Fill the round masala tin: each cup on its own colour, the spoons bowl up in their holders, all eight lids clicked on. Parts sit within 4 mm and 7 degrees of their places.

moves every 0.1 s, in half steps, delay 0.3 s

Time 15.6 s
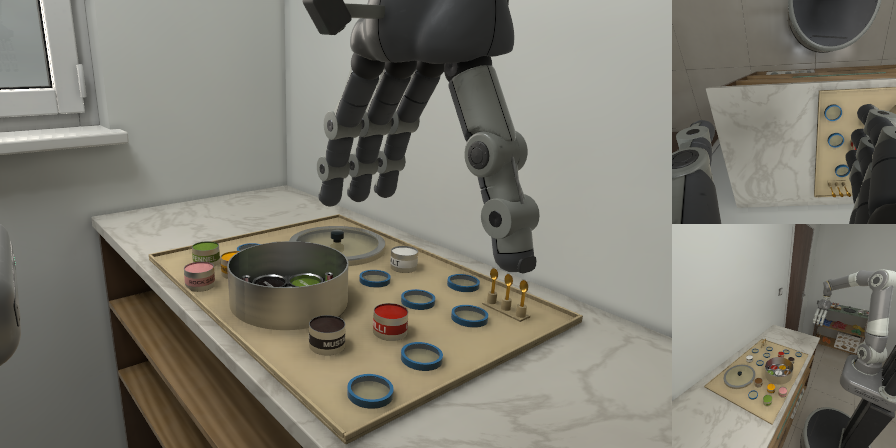C519 R517528347500600500449500586152t500408676i530590678m500590678r470590678e422433356

hold
B505500506
B516500521
B529501539
R505502509 B536502548
B533501544
B522501528
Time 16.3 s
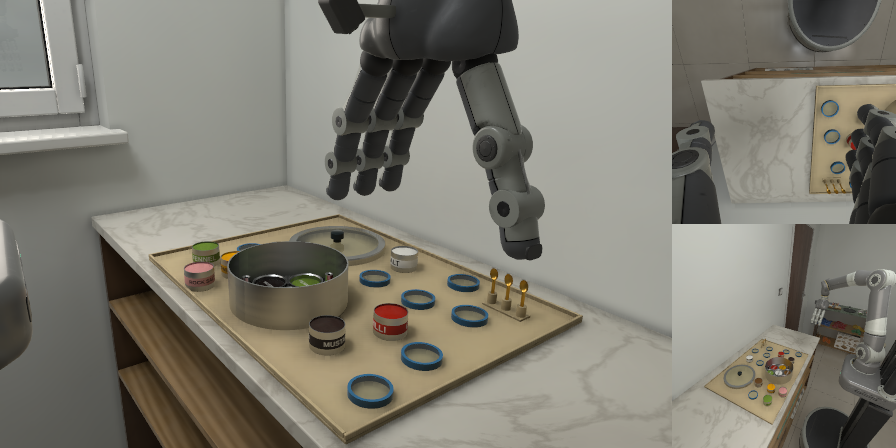C519 R522528359500600501444500583152t500408676i530590678m500590678r470590678e427433362

R496498493 B509500511
R496498493
hold
R500500500
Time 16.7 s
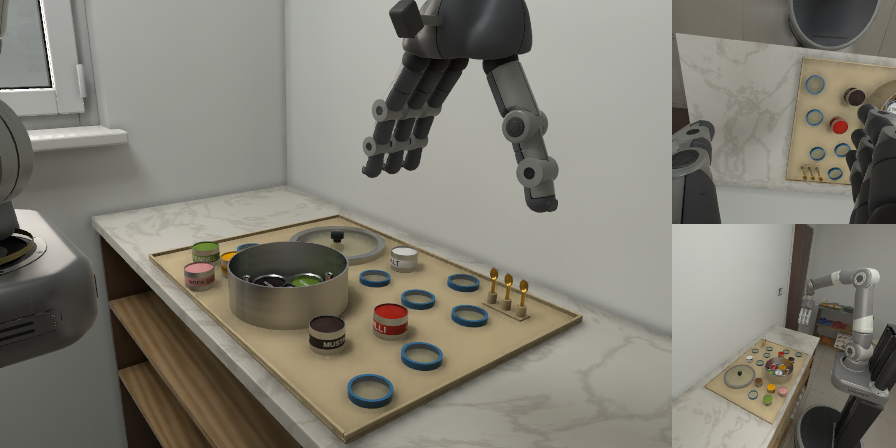C519 R530528379500600499437500577152t500408676i530590678m500590678r470590678e435433372

hold
hold
hold
R500502500
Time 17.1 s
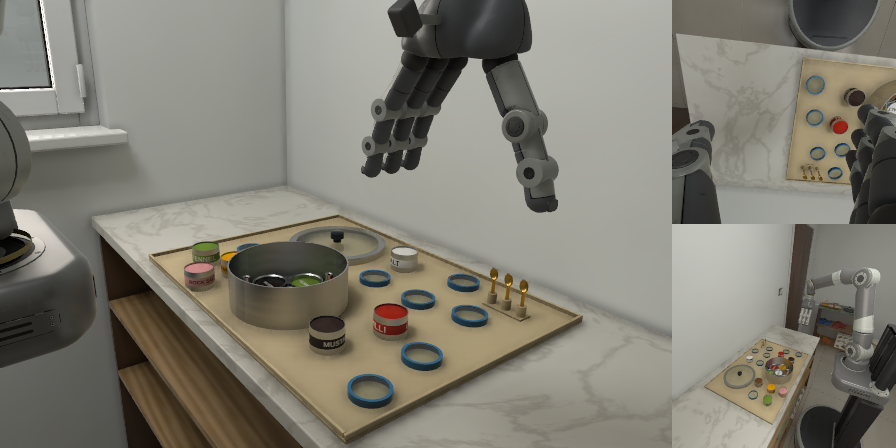C519 R530528378500600500437500578152t500408676i530590678m500590678r470590678e435433372

R500514500e500514500
R500530500e500530500
R500540500e500540500
R500542500e500540500
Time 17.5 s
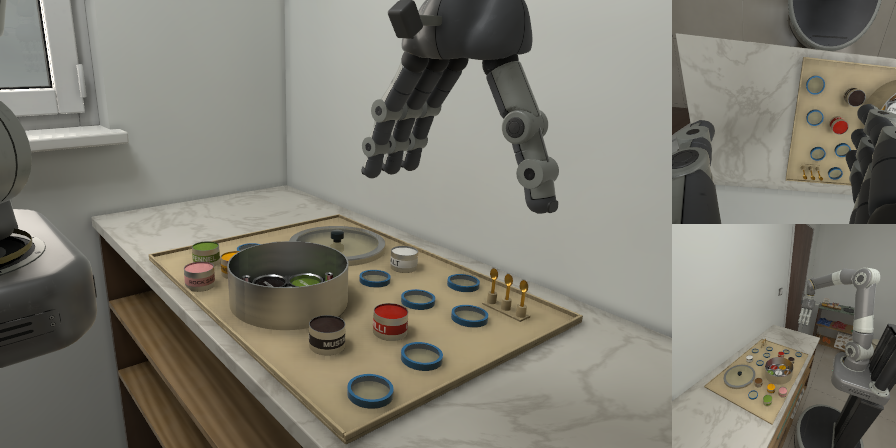C519 R530529378500600500437500578152t500408676i530590678m500590678r470590678e435433372

R500536500e499540501
R500522500e499528501
hold
hold
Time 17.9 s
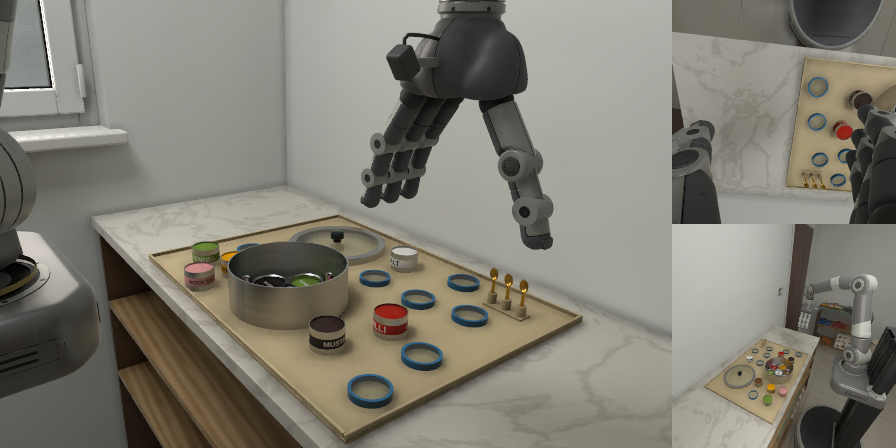C519 R530539378500600500437500578152t500408676i530590678m500590678r470590678e435443372

hold
hold
hold
R506502519t500507500i500493500m500493500r500493500
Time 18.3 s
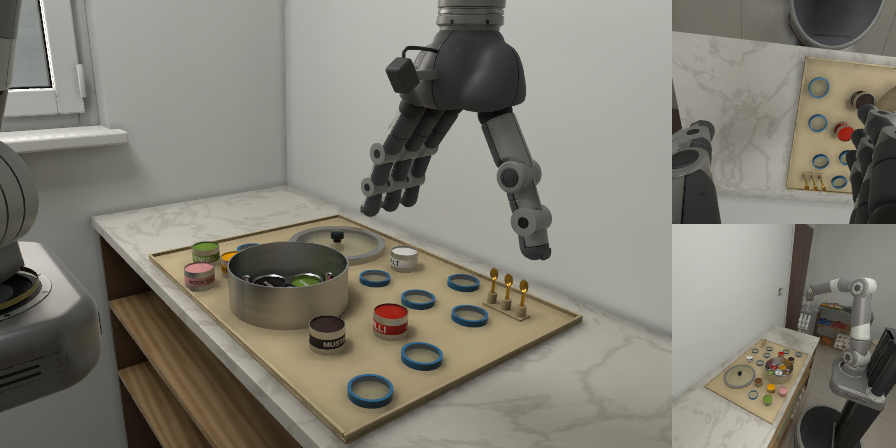C519 R530540378500600500437500578152t500408676i530590678m500590678r470590678e435444372

R512506540500498500500t500512500i500488500m500488500r500488500
R518508556t500511500i500489500m500489500r500489500
R521508565500498500500t500509499i500490499m500490499r500490499
R523510571500496500500t500507499i500489499m500489499r500489499
R523510573t500506500i500489500m500489500r500489500
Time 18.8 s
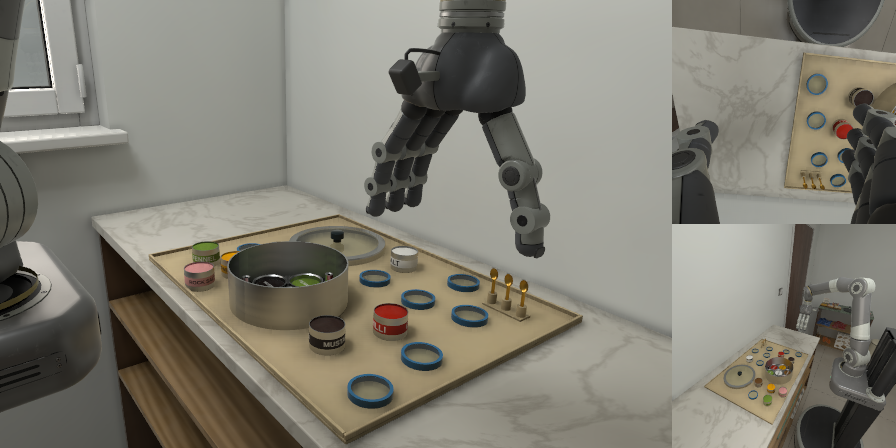C519 R532541383500600500436500577140t500417677i530580679m500580679r470580679e438445373

R523510573501496499500t500507500i500488500m500488500r500488500
R522510572501496499500t500507500i500488500m500488500r500488500
R523510571500496500500t500508499i500488500m500488500r500488500
R525512572500496500500t500509499i500488500m500488500r500488500
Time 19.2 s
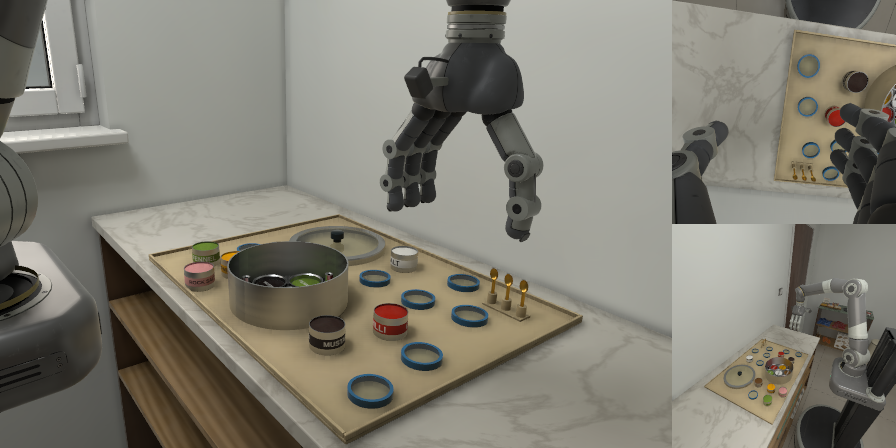C519 R537543399500600500435500576119t500425676i530567678m500567678r470567678e446448376

R525512572501494499500t500509499i500488500m500488500r500488500
R522510572501494499500t500510500i500495500m500495500r500495500
R522508572501496499500t500511500i500495500m500495500r500495500
R522510572501496499500t500511500i500496500m500496500r500496500
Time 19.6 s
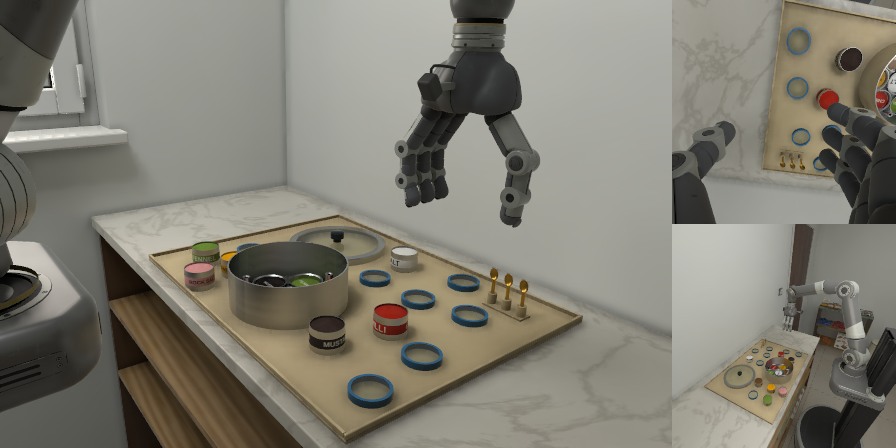C519 R541545414499600499433500574098t500433676i530554678m500554678r470554678e452452380

R523512571500494500500t500511500
R523514571t500503500
R523516571501496499500t500512499i500493499m500493499r500493499
R523518571501494499500t500501500i500499500m500499500r500499500
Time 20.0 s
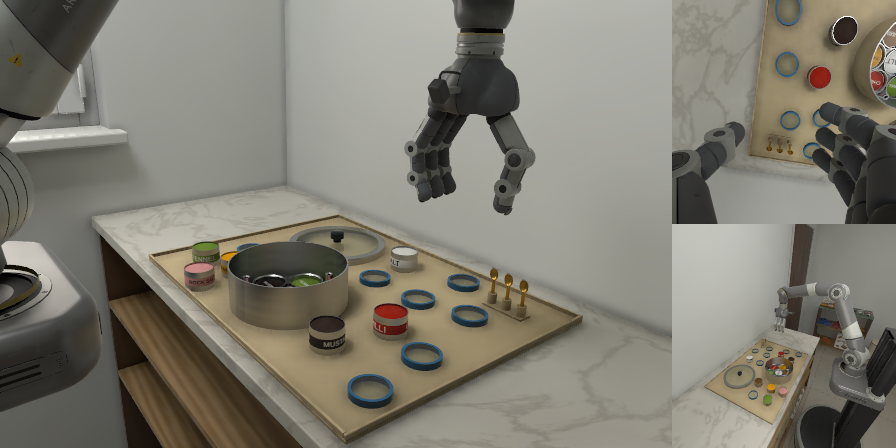C519 R547547432499600500429500571076t500446676i530546678m500546678r470546678e462459388

R522520569501494499500t500511499i500496500m500496500r500496500
R523524568501496499500t500500501i500503500m500503500r500503500
R522528566501496499500i500503500m500503500r500503500
R521532565501496499500
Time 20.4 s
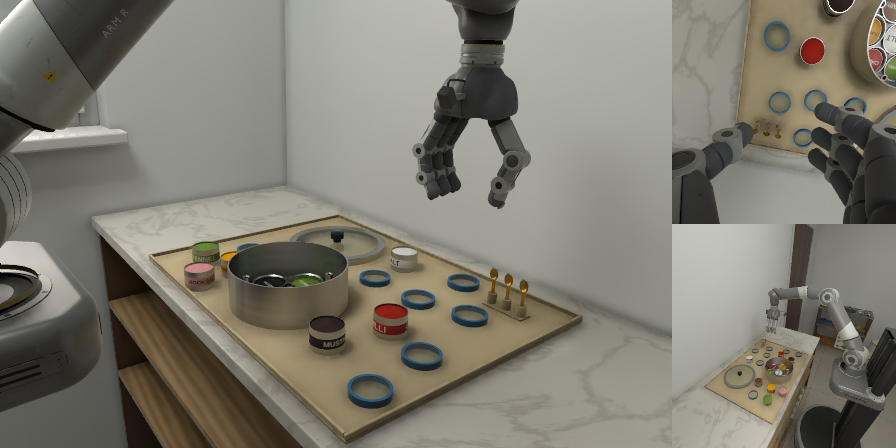C519 R552551448499600500427499568065t500453675i530542678m500542678r470542678e471468397

R521538562500496500500t500498500
R521544559500496500500
R518550556501496499500
R516554550500496497500
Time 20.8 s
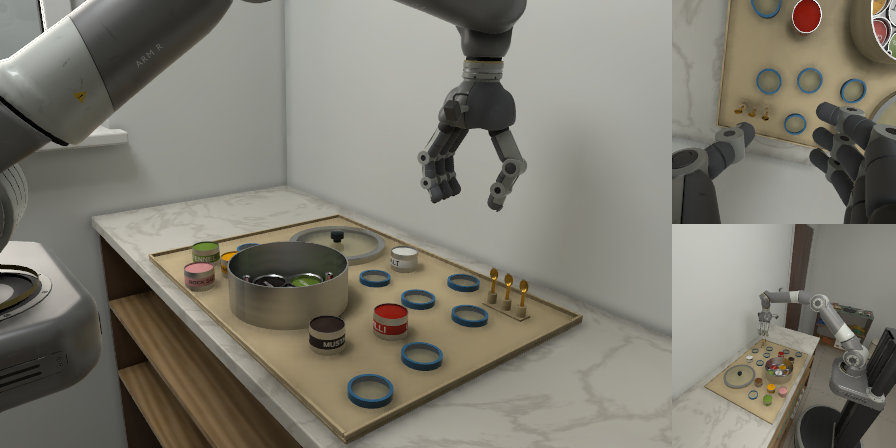C519 R557558463499600500425499566067t500454676i530544678m500544678r470544678e478480408

R513560542
R512566535501498499500
R510566526
R508564517501498499500
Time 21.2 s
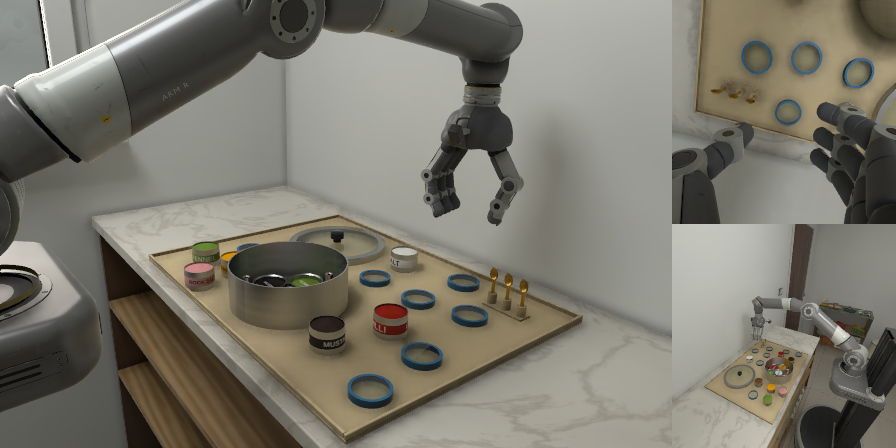C519 R560569474499600500423500563068t500453676i530544678m500544678r470544678e482494417

R504554510
R501542504
R500522500
hold
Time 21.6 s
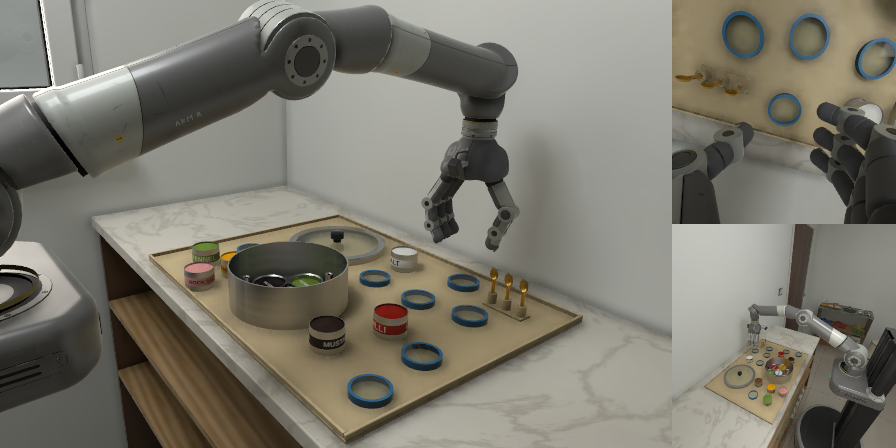C519 R562584480499600500422499563068t500453676i530544678m500544678r470544678e485503420

R500498500
hold
R500502500
R500520500
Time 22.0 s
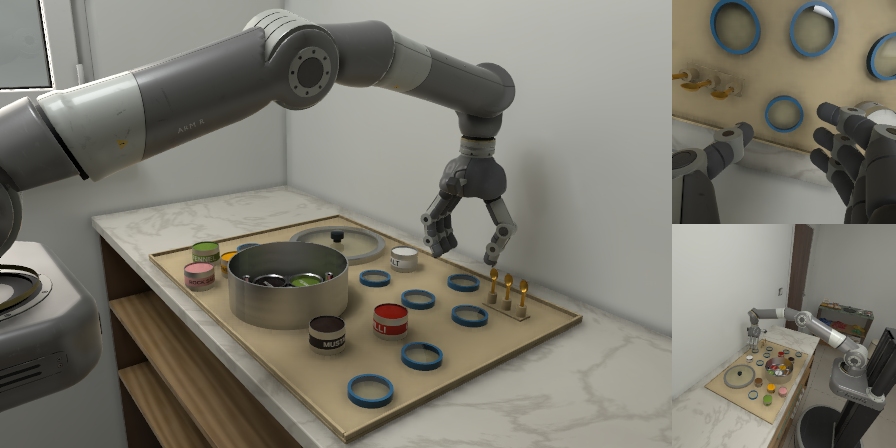C519 R562588480500600500422500563068t500453676i530544678m500544678r470544678e485504420

R500538500
R500548500
R500546500
R499536501
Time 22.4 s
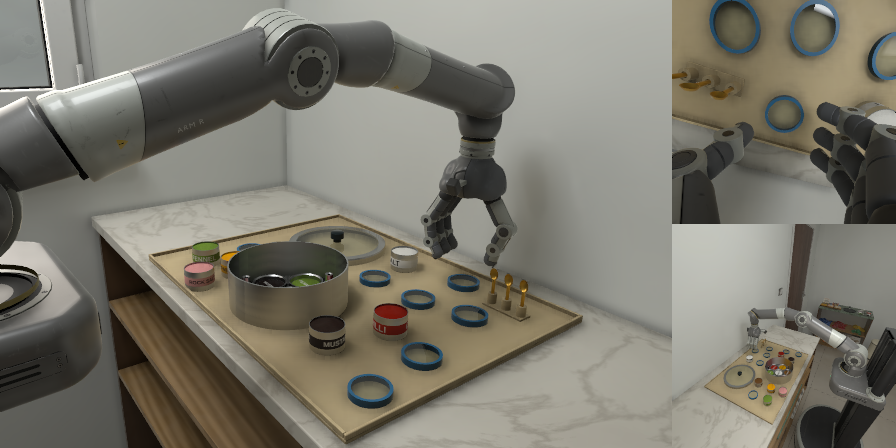C519 R562591480500600500422500563068t500453676i530544678m500544678r470544678e486505420

R500524500t500504500i500496500m500496500r500496500
R500514500t500505500i500495500m500495500r500495500
R500508500t500505500
R500504500t500505500i500495500m500495500r500495500
